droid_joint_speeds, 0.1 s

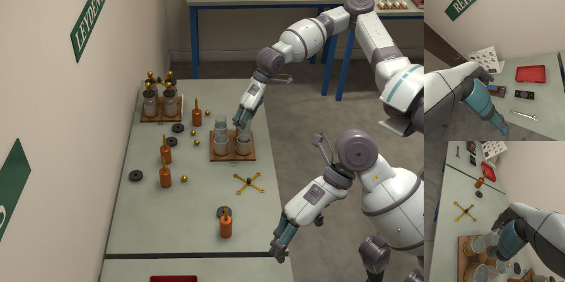R joints 102 128 -81 126 97 -40 -22, 381 -651 179, 6 -20 -98, 96 27 0, 43, tips 22 26 153, 30 89 155, 6 89 155. L joints 112 16 -49 97 46 -113 55, 777 -31 402, 0 0 -100, -100 0 0, 119, tips 22 14 152, 30 -130 154, 6 -130 154. Torso joints 393. Base. Camera 1322 352 1243, -46 -60 -65, -79 62 -1

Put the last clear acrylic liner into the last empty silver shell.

[-0.01, -0.01, -0.02, -0.01, -0.01, 0.03, 0.00, 0.77, 0.000, 0.000, 0.000, 0.000, 0.000, 0.000, 0.000, 0.000, 0.000, 0.00, 0.00, 0.00, 0.00, 0.00, 0.00, 0.00, 0.00, 0.000, 0.000, 0.000, 0.000, 0.000, 0.000, 0.000, 0.000, 0.000, 0.000, 0.000, 0.000, 0.00]
